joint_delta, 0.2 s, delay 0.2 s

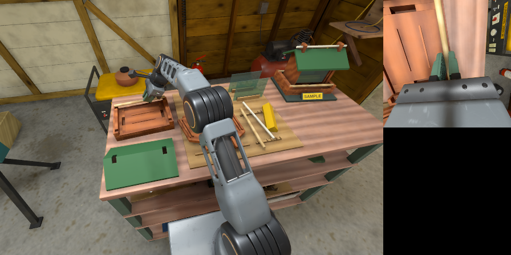R joints -11 48 57 34 62 -100, 668 214 934, 15 53 -84, 97 7 22, 10. Torso joints 401. Base. Head -12 48. Camera 17 150 1427, 65 -14 -74, -21 -98 0

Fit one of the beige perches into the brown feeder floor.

R499503513504484494490 B500500500
